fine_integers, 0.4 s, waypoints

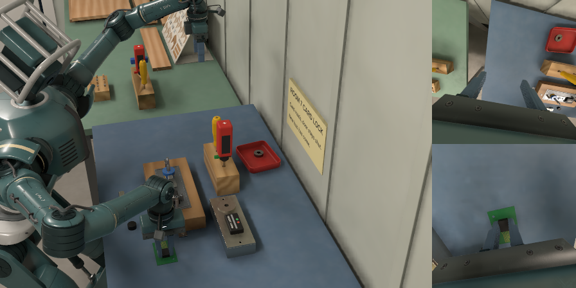R 402 -222 857, 0 0 -100, -96 -29 0, 19. L 452 450 1122, 0 -1 -100, 25 -97 1, 74. Base. Camera 622 -1318 1932, -6 83 -55, 100 5 -2
40161,-22196,85671,-25258,18678,-5,1925,45175,45003,112228,31087,3961,-46,7422,0,0,0

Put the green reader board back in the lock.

40197,-21298,89709,-25170,18786,-17,1426,45208,45016,112186,31083,4191,7,7422,-50,-13,4
